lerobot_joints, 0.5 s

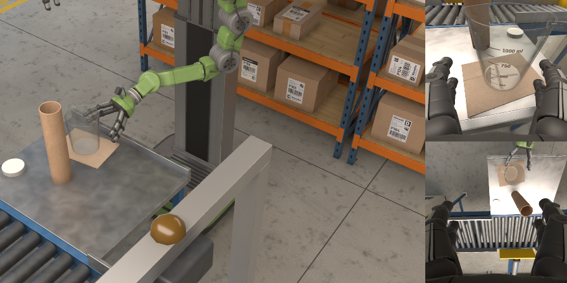R joints -8 123 -8 3 105 165 23, 642 -120 570, 0 0 -100, 0 100 0, 126, tips 18 -74 147, 18 74 147, -18 74 147, -18 -74 147. L joints -28 -21 22 91 -28 -33 138, 564 19 79, 92 -18 -35, -19 -98 0, 126, tips 18 74 147, 18 -75 147, -18 -74 147, -18 74 147. Torso joints 724. Camera 1715 1256 1427, -64 -42 -65, -57 82 4
{"right_j1.pos": -8.0, "right_j2.pos": 122.7, "right_j3.pos": -7.7, "right_j4.pos": 3.2, "right_j5.pos": 104.8, "right_j6.pos": 164.9, "right_j7.pos": 22.8, "right_grip.pos": 100, "right_thumb_x.pos": 18.4, "right_thumb_y.pos": -73.8, "right_thumb_z.pos": 146.7, "right_index_x.pos": 18.4, "right_index_y.pos": 73.6, "right_index_z.pos": 146.7, "right_middle_x.pos": -18.4, "right_middle_y.pos": 73.6, "right_middle_z.pos": 146.7, "right_ring_x.pos": -18.4, "right_ring_y.pos": -73.6, "right_ring_z.pos": 146.7, "left_j1.pos": -28.3, "left_j2.pos": -21.3, "left_j3.pos": 22.1, "left_j4.pos": 91.3, "left_j5.pos": -28.4, "left_j6.pos": -32.7, "left_j7.pos": 138.0, "left_grip.pos": 100, "left_thumb_x.pos": 18.4, "left_thumb_y.pos": 74.1, "left_thumb_z.pos": 146.5, "left_index_x.pos": 18.4, "left_index_y.pos": -74.6, "left_index_z.pos": 146.8, "left_middle_x.pos": -18.4, "left_middle_y.pos": -73.9, "left_middle_z.pos": 147.0, "left_ring_x.pos": -18.4, "left_ring_y.pos": 73.8, "left_ring_z.pos": 147.1, "t1.pos": 724.2}

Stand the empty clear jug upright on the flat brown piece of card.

{"right_j1.pos": -8.0, "right_j2.pos": 122.6, "right_j3.pos": -7.9, "right_j4.pos": 3.6, "right_j5.pos": 104.6, "right_j6.pos": 165.1, "right_j7.pos": 22.6, "right_grip.pos": 100, "right_thumb_x.pos": 18.4, "right_thumb_y.pos": -73.8, "right_thumb_z.pos": 146.7, "right_index_x.pos": 18.4, "right_index_y.pos": 73.6, "right_index_z.pos": 146.7, "right_middle_x.pos": -18.4, "right_middle_y.pos": 73.6, "right_middle_z.pos": 146.7, "right_ring_x.pos": -18.4, "right_ring_y.pos": -73.6, "right_ring_z.pos": 146.7, "left_j1.pos": -28.2, "left_j2.pos": -34.6, "left_j3.pos": 28.8, "left_j4.pos": 105.9, "left_j5.pos": -19.3, "left_j6.pos": -40.3, "left_j7.pos": 131.9, "left_grip.pos": 100, "left_thumb_x.pos": 18.4, "left_thumb_y.pos": 73.2, "left_thumb_z.pos": 146.6, "left_index_x.pos": 18.4, "left_index_y.pos": -74.5, "left_index_z.pos": 146.9, "left_middle_x.pos": -18.4, "left_middle_y.pos": -73.8, "left_middle_z.pos": 147.1, "left_ring_x.pos": -18.4, "left_ring_y.pos": 73.7, "left_ring_z.pos": 147.2, "t1.pos": 724.2}
